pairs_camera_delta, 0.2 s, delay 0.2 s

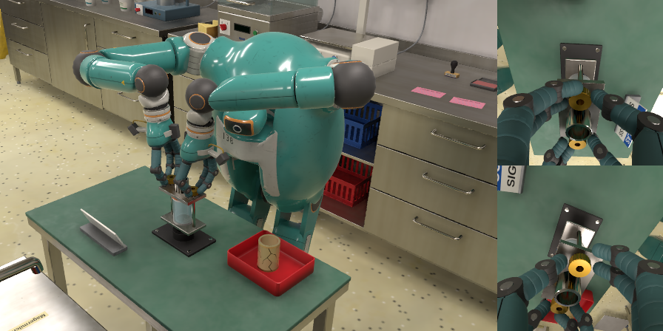R -192 24 1259, 9 90 43, 31 -44 85, 27, tips 0 -23 146, 12 21 146, -12 22 146. L -122 54 1205, -12 84 53, -68 32 -66, 16, tips 0 20 144, 12 -5 141, -12 -21 146. Base. Camera 763, 3 -89 -46

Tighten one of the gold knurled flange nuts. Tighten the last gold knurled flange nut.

R: position x=+0 y=+2 z=-4 rotation rx=+1.0 ry=-32.3 rz=-16.7 grip=-12 thumb thumb_x=+0 thumb_y=+11 thumb_z=-3 index index_x=+0 index_y=-7 index_z=-2 middle middle_x=+0 middle_y=-7 middle_z=-2 | L: position x=+2 y=-1 z=+3 rotation rx=+1.4 ry=-32.2 rz=-16.9 grip=-13 thumb thumb_x=+0 thumb_y=-14 thumb_z=-5 index index_x=+0 index_y=-1 index_z=+1 middle middle_x=+0 middle_y=+12 middle_z=-4 | base forward=+0 left=+0 turn_left=+0.0
